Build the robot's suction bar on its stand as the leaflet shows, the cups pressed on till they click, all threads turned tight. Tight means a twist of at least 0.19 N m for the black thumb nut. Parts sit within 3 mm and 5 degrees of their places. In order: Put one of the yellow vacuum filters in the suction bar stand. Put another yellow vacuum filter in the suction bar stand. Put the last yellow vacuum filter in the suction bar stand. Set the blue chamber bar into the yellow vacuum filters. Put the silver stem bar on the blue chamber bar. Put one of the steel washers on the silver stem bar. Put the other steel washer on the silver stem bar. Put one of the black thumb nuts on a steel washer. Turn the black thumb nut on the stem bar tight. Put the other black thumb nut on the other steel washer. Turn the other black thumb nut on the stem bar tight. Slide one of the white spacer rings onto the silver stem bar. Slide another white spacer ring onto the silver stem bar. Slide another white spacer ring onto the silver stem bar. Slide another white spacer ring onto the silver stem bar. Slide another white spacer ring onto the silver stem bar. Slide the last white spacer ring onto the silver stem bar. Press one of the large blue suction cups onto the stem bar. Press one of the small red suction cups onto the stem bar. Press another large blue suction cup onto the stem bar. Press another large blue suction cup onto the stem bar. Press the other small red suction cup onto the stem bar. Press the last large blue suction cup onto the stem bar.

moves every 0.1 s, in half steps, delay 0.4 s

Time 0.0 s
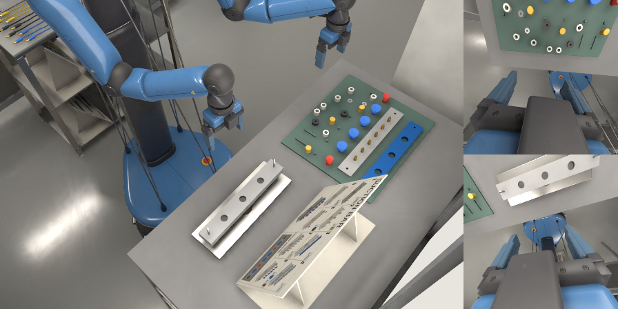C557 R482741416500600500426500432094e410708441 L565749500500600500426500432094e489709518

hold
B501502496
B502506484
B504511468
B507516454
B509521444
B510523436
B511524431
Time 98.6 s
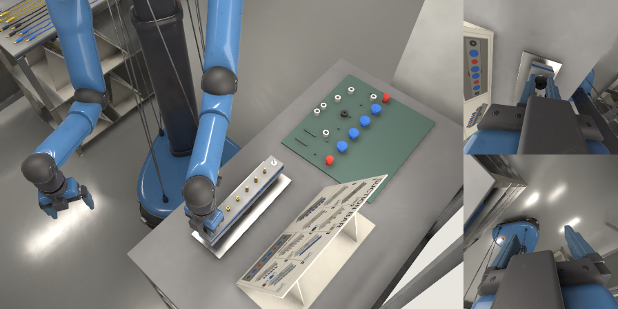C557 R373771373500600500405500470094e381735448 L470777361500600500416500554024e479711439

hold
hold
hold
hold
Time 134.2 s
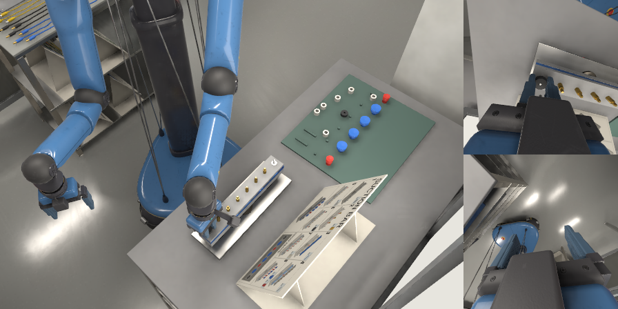C557 R373771372500600500405500470094e381735448 L470778361500600500560500580023e479712440

L500500500500506500500
hold
L500500500500504500515
hold
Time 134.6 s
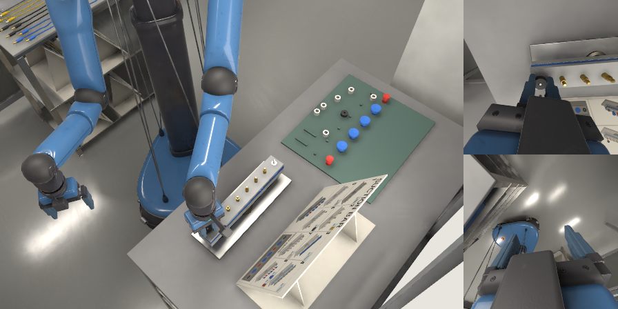C557 R373771372500600500405500470094e381735448 L470778361500600500583500555023e479712440

hold
hold
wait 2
L500498500
L498484501
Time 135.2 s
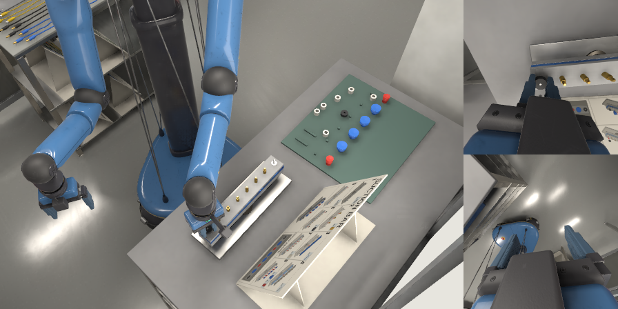C557 R373771372500600500405500470094e381735448 L470778361500600500584500554026e479712440

L501468502
L509460509500498500500
L520460521500496500497
L539468542500490500500
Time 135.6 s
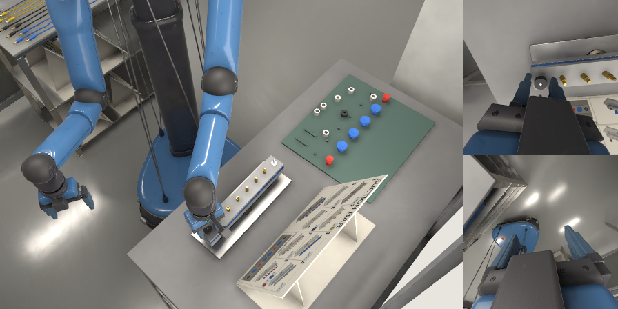C557 R373771372500600500405500470094e381735448 L470777361500600500585500553038e479712440

L557476562500484500500
L568488575500480500500
L574496578503480501500
L574500578503480501500
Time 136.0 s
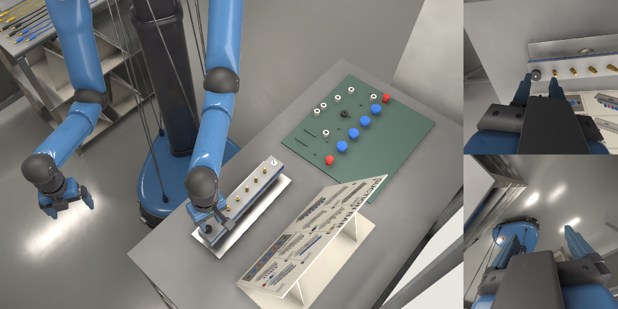C557 R373771372500600500405500470094e381735448 L473769364500600499583500555038e481715443

L573500576502480499500
L574502578500480500500
L574502578499480498500
L573502579497480499500
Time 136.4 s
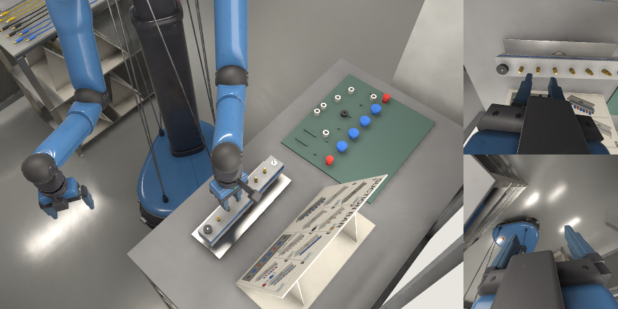C557 R373771373500600500405500470094e381735448 L488767380500600499574501567035e487725456

L573500576495480498500
L573500576496480497500
L573500576496480497500
L573502576496480497500
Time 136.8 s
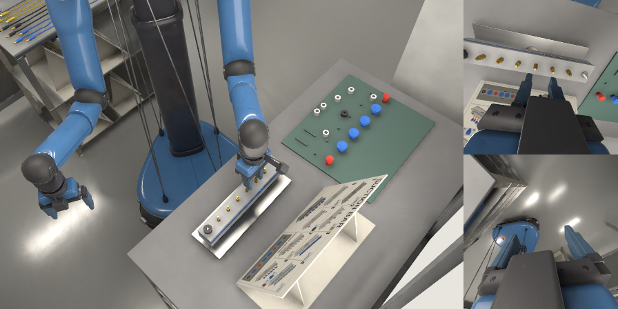C557 R373771372500600500405500470094e381735448 L504767396500600498563501577035e492732471

L573502576498482496500
L573500576500482496500
L573500576501480497500
L574500578501480497500
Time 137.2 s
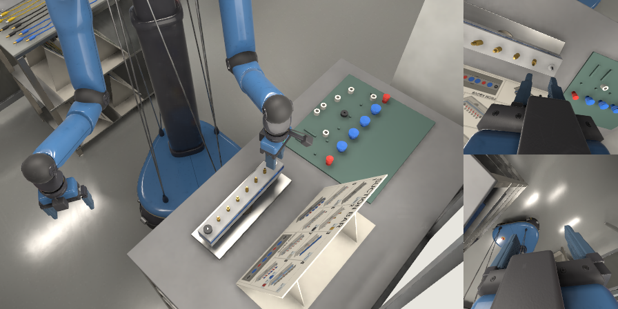C557 R373771372500600500405500470094e381735448 L522767415502600494549505587035e493737488

L576500577501480497500
L576500577501480497500
L573500576502480499500
L574500578502480499500
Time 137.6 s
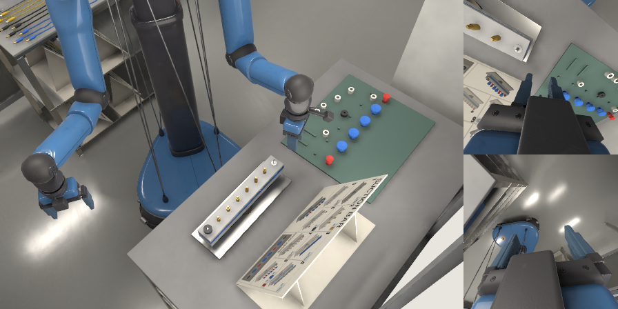C557 R373771372500600500405500470094e381735448 L538767432504600493536505593035e492738496

L576500577504480498500
L576500577504480498500
L574502578502480499500
L574506578504480503500
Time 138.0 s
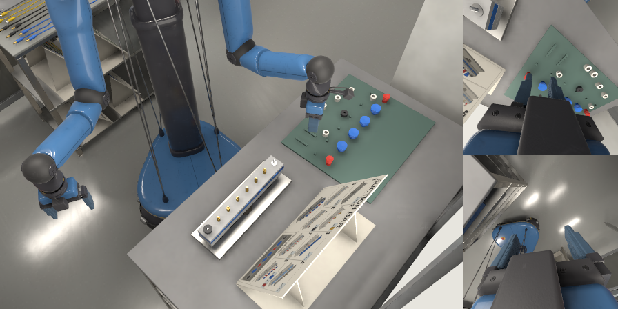C557 R373771372500600500405500470094e381735448 L552767447505600494524505597035e493738499

L573512576505480504500
L565532569506480506500
L555552559505482509500
L538568541503486505500
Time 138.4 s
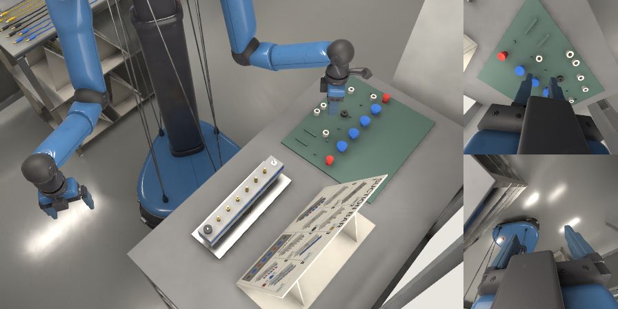C557 R373771372500600500405500470094e381735448 L568767464506600496509504600035e497738499

L524578523503492501500
L511566512502496499500
L505542504
L503522501
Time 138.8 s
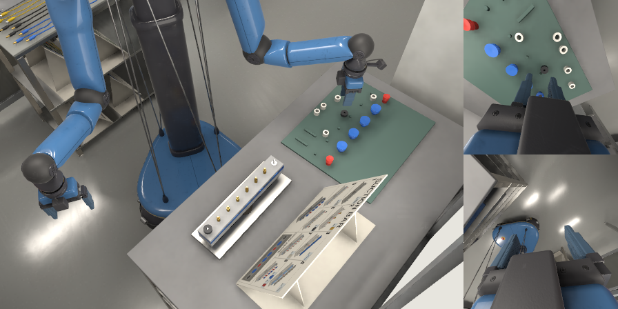C557 R373771372500600500405500470094e381735448 L581776478500600499495501600035e506736498

hold
hold
hold
L500512500500506500500
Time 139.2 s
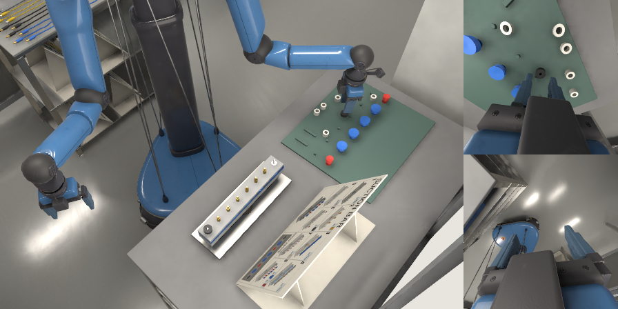C557 R373771372500600500405500470094e381735448 L583788480500600500492500600035e506736499

L500524500500510500500
L501532502500510500500
L501536502500508500500
L500532500
L500524500
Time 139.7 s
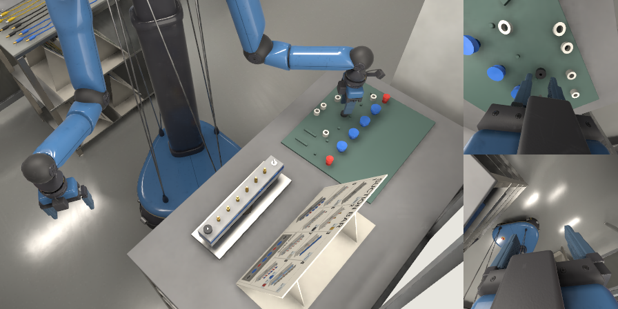C557 R373771372500600500405500470094e381735448 L584790480500600500495500600035e506736499

L500512500
hold
hold
L500498500500500500485
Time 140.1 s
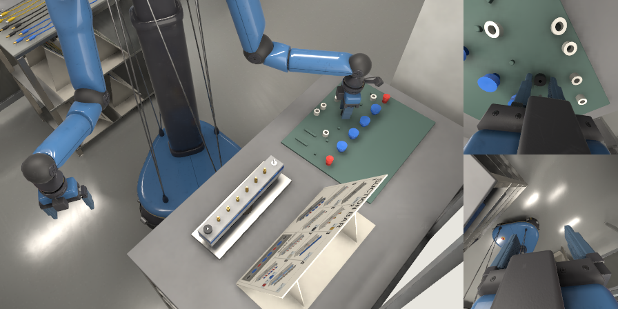C557 R373771372500600500405500470094e381735448 L584798480500600500499500600035e506736499

hold
L500500500
hold
hold
hold
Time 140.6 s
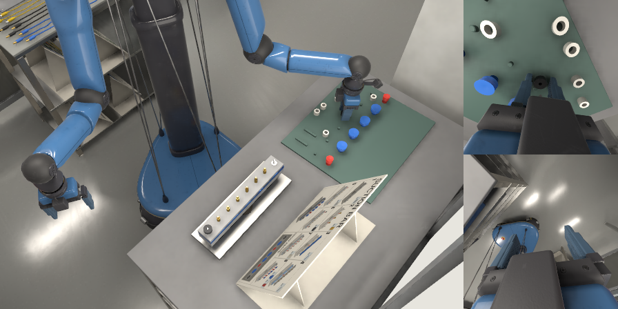C557 R373771372500600500405500470094e381735448 L584798480500600500499500600035e506736499

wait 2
R500496500 L500496500
R500488500e500490500 L500488500e498490501
R500484500e500482500 L500484500e498482501
R500490500e500486500 L500490500e498486501
hold
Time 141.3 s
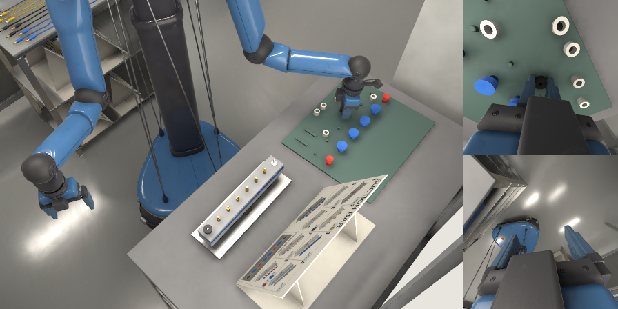C557 R373771372500600500405500470094e381735448 L584798480500600500499500600024e506736499

hold
L500478500
L498456501
L490436494
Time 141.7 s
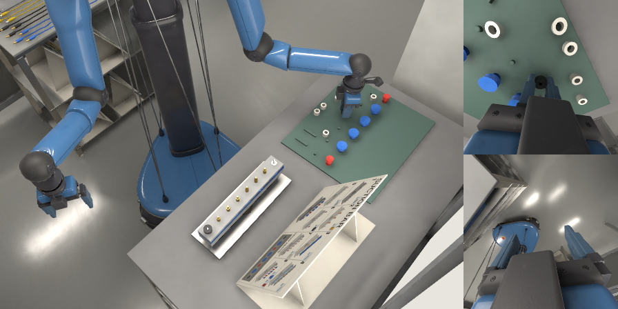C557 R373768372500600500405500470094e381733448 L584796480500600500499500600024e506734499

L481424483500498500500
L471428472500488500500
L463442466500478500500
L458456461499470503500
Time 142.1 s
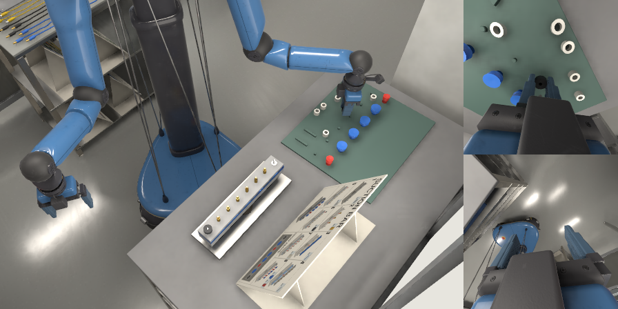C557 R373769372500600500405500470094e382733448 L583790480500600500499500600024e505734499

L455464456499466503500
L452474453500466500500
L449480453500466500500
L448484451498466501500
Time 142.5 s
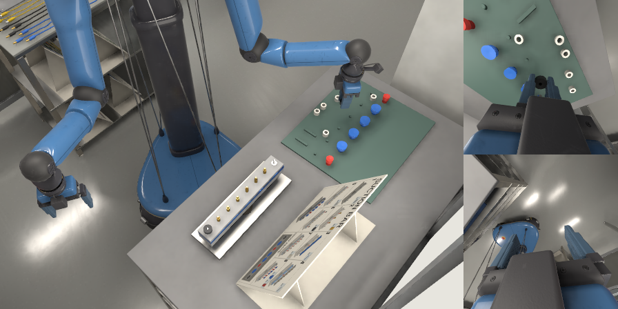C557 R373769372500600500405500470094e381733448 L577775474501600500488500599024e502735499

L450490450497466499500
L450494450497466499500
L447496449497466499500
L447498449497466499500
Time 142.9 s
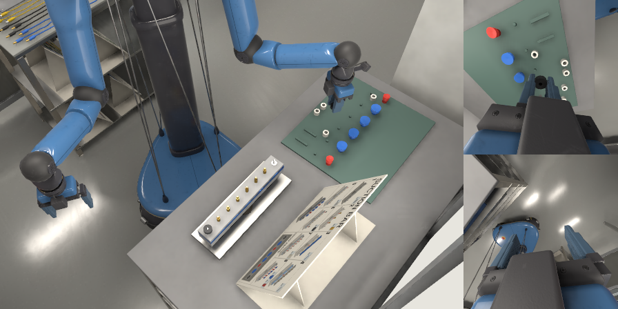C557 R373769372500600500405500470094e382733448 L566770464501600500462500593024e497735498

L448500451497466499500
L448500451496464502500
L448500451497464504500
L448500451499466503500
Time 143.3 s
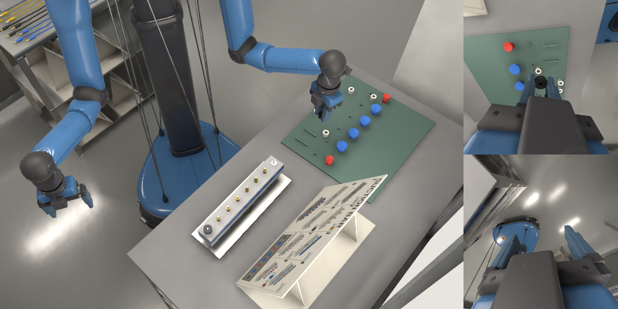C557 R373769372500600500405500470094e382733448 L555769452502600499440502580024e493736499

L450500450498466501500
L447498449498466501500
L447498449499466503500
L448500451499466503500
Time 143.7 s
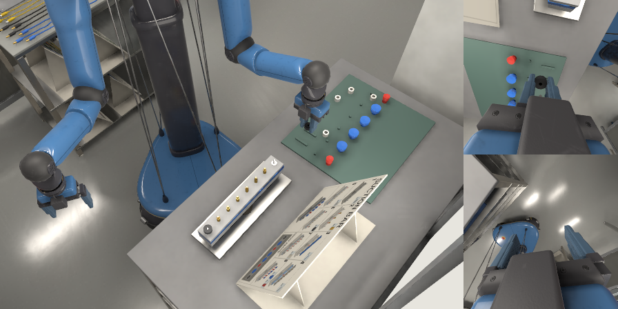C557 R373769372500600500405500470094e382733448 L545769443502600498423503563024e492736499

L448502451499466503500
L448504451502466504500
L452508453502466504500
L465512465501476502500
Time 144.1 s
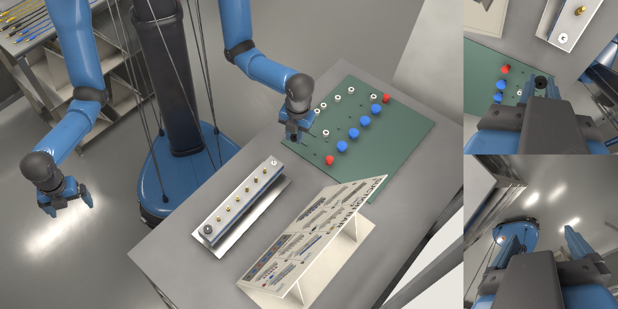C557 R373769372500600500405500470094e382733448 L533768432502600499409502541024e492736497

L477514478500486500500
L490508490498494501500
hold
hold
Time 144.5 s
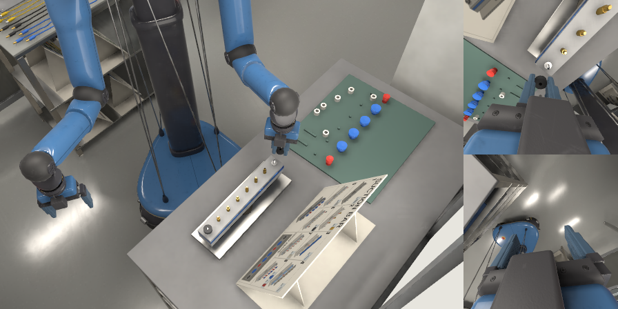C557 R373769372500600500405500470094e381733448 L521770420501600500401501514024e492735491

hold
hold
L498502501
L499506503
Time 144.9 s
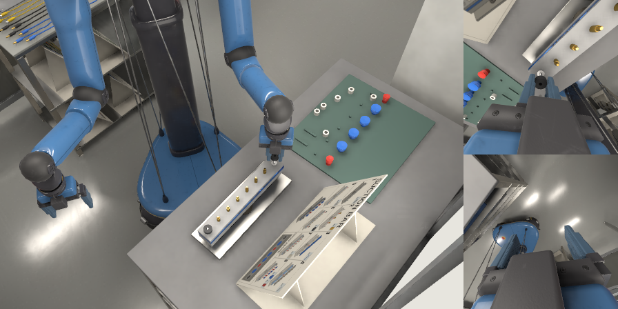C557 R373769372500600500405500470094e381733448 L519772418500600500401500510024e492735490

L501508502
L500510500
L500510500
L500510500
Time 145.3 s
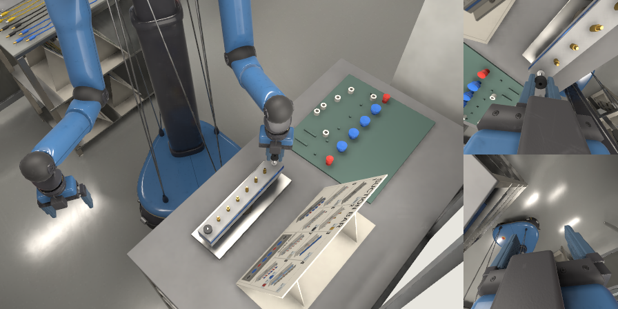C557 R373769372500600500405500470094e381733448 L519772418500600500401500510024e492735491

L500508500
L500510500
L500510500
L500510500
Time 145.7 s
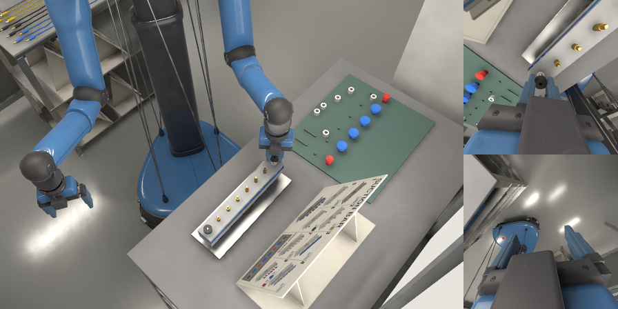C557 R373769372500600500405500470094e381733448 L519774418500600500401500510024e492735491

L500510500
L501510502
L499512503
L500500500
